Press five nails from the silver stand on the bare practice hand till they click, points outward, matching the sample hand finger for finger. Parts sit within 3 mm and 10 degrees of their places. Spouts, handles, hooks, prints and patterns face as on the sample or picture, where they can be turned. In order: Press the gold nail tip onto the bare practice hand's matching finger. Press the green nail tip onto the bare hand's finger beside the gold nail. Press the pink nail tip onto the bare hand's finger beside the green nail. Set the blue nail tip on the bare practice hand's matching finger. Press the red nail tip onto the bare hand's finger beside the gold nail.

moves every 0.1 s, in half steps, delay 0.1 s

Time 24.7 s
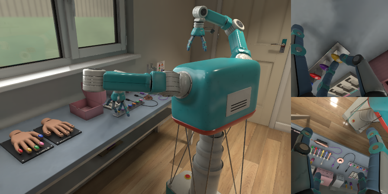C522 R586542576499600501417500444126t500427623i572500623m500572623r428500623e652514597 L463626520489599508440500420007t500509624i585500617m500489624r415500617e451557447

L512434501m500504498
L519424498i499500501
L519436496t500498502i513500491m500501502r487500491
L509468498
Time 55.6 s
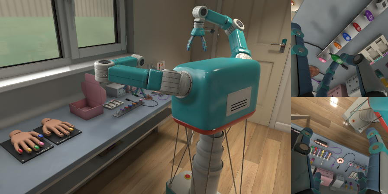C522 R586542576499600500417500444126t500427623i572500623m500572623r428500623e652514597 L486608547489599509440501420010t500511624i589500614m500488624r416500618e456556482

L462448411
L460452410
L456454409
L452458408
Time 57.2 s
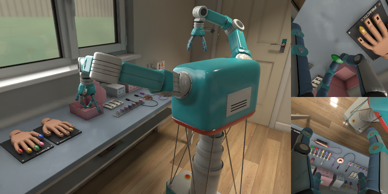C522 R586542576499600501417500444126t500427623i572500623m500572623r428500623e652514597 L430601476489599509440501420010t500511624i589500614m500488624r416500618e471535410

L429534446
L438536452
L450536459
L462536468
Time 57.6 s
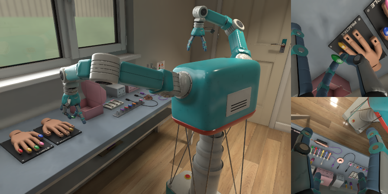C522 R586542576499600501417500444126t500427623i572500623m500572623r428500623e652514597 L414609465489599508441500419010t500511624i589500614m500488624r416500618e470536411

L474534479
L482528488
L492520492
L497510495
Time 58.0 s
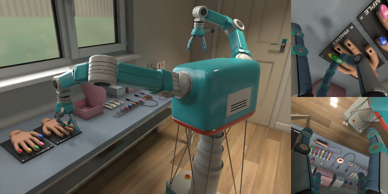C522 R586542576499600501417500444126t500427623i572500623m500572623r428500623e652514597 L409617461489599508441500419010t500511624i589500614m500488624r416500618e468539413

L498502500
L500500500
hold
hold
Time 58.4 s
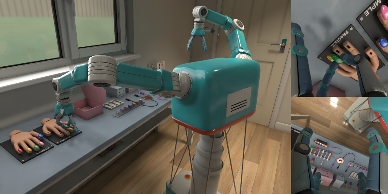C522 R586542576499600501417500444126t500427623i572500623m500572623r428500623e652514597 L409618461489599508441500419010t500511624i589500614m500488624r416500618e467539413

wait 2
L500500498
L500506498
L500512500
L502516500
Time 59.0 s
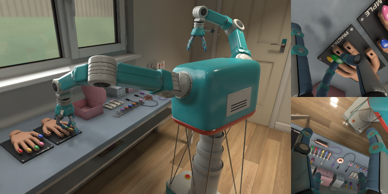C522 R586542576499600501417500444126t500427623i572500623m500572623r428500623e652514597 L409619461489599508441500419010t500511624i589500614m500488624r416500618e467539413

L502518499
L500514498
L500508498
L500504500
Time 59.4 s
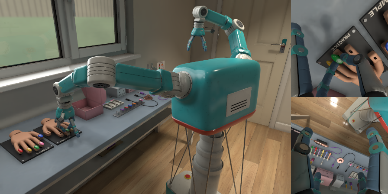C522 R586542576499600501417500444126t500427623i572500623m500572623r428500623e652514597 L409623460489599508441500419010t500511624i589500614m500488624r416500618e466540414

hold
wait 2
L502498499t500492496i499500501m500510495r502500501
L502500499i497500502m500511494r504500503
L500502498r505500503
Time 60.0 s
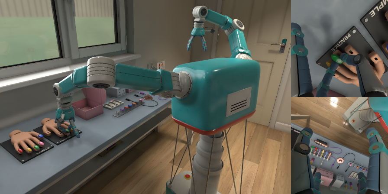C522 R586542576499600501417500444126t500427623i572500623m500572623r428500623e652514597 L409624461489599508441500419009t500511624i589500615m500488624r417500618e466541414

L500502500i497500502r506500503
Li497500502r503500501
Li496500502r503500501
hold
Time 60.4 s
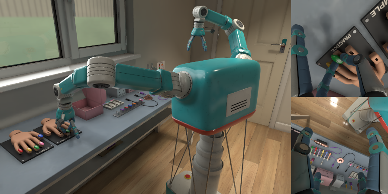C522 R586542576499600501417500444126t500427623i572500623m500572623r428500623e652514597 L409624461489599508441500419009t500511623i586500617m500488623r423500621e466541414

hold
L502502499t500489493i497500502m500516491
L502504499t500486492i496500502m500519489
L500504498
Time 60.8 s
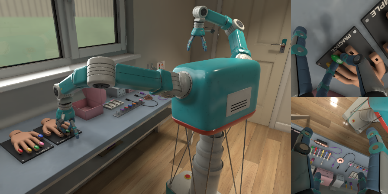C522 R586542576499600501417500444126t500427623i572500623m500572623r428500623e652514597 L409624461489599508441500419009t500510623i582500619m500488623r424500621e466541414

L500506498m500520488
Li498500501r501500501
Li497500501
hold
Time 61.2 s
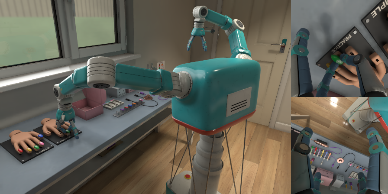C522 R586542576499600501417500444126t500427623i572500623m500572623r428500623e652514597 L409625460489599509441500419008t500510623i578500621m500488623r424500621e466541414

hold
L500506498t500482489m500527482
L500510500t500481487m500528480
L502512499
L502512499t500481487
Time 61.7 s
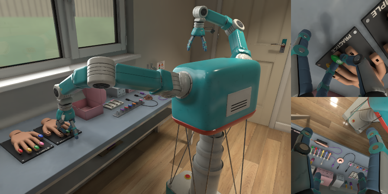C522 R587542576499600501417500444126t500427623i572500623m500572623r428500623e652514597 L409625461488599509441500419008t500510623i575500622m500489623r424500622e466541415

hold
hold
L502514499t500478485m500533474
L502516499t500477484m500534473
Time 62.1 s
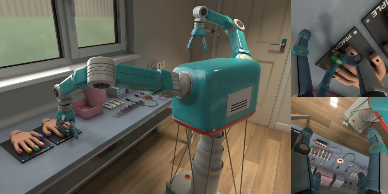C522 R587542576499600501417500444126t500427623i572500623m500572623r428500623e652514597 L409625461488599509441500419008t500509622i575500622m500489623r425500622e466541415

L502516499m500534472
L502518499
hold
L503516497
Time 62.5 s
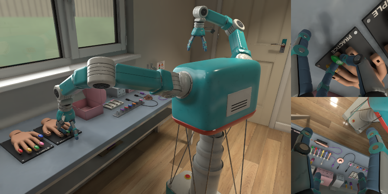C522 R587542576499600501417500444126t500427623i572500623m500572623r428500623e652514597 L409626461488599509441500419007t500509622i575500622m500489623r425500622e466541415

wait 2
L502512499t500488493m500519489
L502508499t500499500m500501500
L500504498t500501500m500499500
L500500498t500503500m500498500
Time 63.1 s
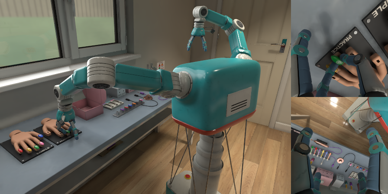C522 R587542576499600501417500444126t500427623i572500623m500572623r428500623e652514597 L409626461488599509441500419010t500510623i575500622m500487623r425500622e466541415

L500498500t500504500m500497500
L500496500t500504500m500497500
L500488500m500496500
L500484500m500496500
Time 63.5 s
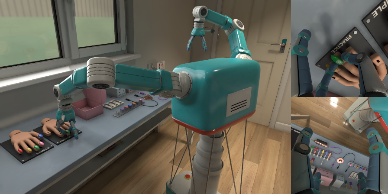C522 R586542576499600501417500444126t500427623i572500623m500572623r428500623e652514597 L409625461489599508441500419016t500514623i575500622m500485623r425500622e466541415

L500488500t500501500i507500497m500498500r493500496
L500494498t500501500i512500494r488500493
Lt500502500i512500493r487500492
Li511500493r487500491
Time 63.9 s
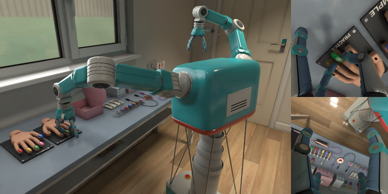C522 R586542576499600501417500444126t500427623i572500623m500572623r428500623e652514597 L409623461489599508441500419020t500516623i583500618m500483623r417500618e466541414

Lt500496500i512500491m500503500r488500491
L500496500t500496500m500504500r492500494
Lt500496500m500504500
Lt500496500m500505500
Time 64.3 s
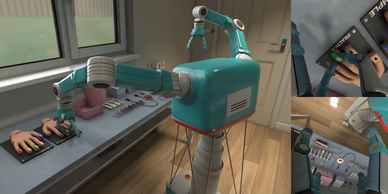C522 R586542576499600501417500444126t500427623i572500623m500572623r428500623e652514597 L409623461489599508441500419015t500513623i595500610m500485623r405500609e466541414

L500496498t500496500m500505500
Lt500496500m500505500
Lt500496500m500505500
L502498500t500496500m500505500
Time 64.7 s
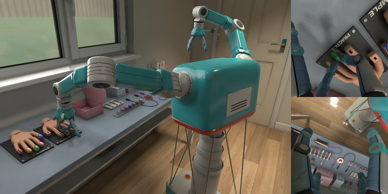C522 R586542576499600501417500444126t500427623i572500623m500572623r428500623e652514597 L409623461489599508441500419006t500509623i596500609m500490623r404500609e466540414

L502502500t500496500m500505500
L500508500t500496500m500501500
L500514498t500496497i499500500m500509495r501500501
L499522498i498500501r503500502
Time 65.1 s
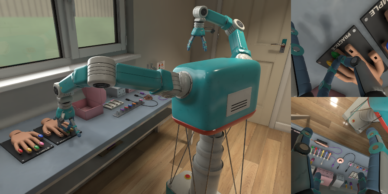C522 R587542576499600501417500444126t500427623i572500623m500572623r428500623e652514597 L409623461488599509441500419000t500505623i596500609m500493624r404500609e466540414

L500528498i498500502
L499528498i497500502r503500502
L499524496m500508496r503500502
Li496500503r502500502
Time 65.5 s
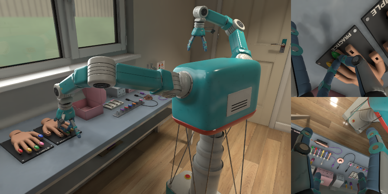C522 R587542576499600501417499444126t500427623i572500623m500572623r428500623e652514597 L409624461488599509441500419000t500507623i593500611m500494622r407500611e466541415

hold
hold
L501516496t500496498i500500501m500506497
L500510498t500502499i503500498m500499499r498500498
L500504498t500508501i505500496m500492501r496500496
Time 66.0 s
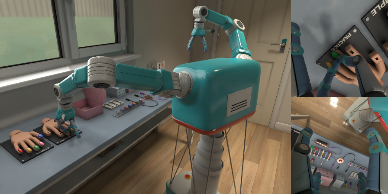C522 R587543576499600500417500444126t500427623i572500623m500572623r428500623e652514597 L409624461488599509441500419000t500507622i591500613m500494622r409500613e466541415

L500498498t500510501m500489501r495500496
L500492498t500510501i503500497m500489502
L502484500t500505500m500494501
L504476501t500501500
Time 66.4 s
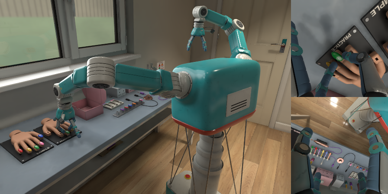C522 R586542576499600501417500444126t500427623i572500623m500572623r428500623e652514597 L409624461489599508441500419020t500517623i595500609m500484623r404500608e466541414

L507468504
L516460510
L527452517
L543446525
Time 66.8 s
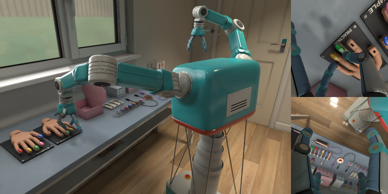C522 R586542576499600501417500444126t500427623i572500623m500572623r428500623e652514597 L411616463489599508441500419021t500517623i596500609m500483623r404500609e468539413

L558444533
L570442544
L577444549e512496486
L579448554500500498500
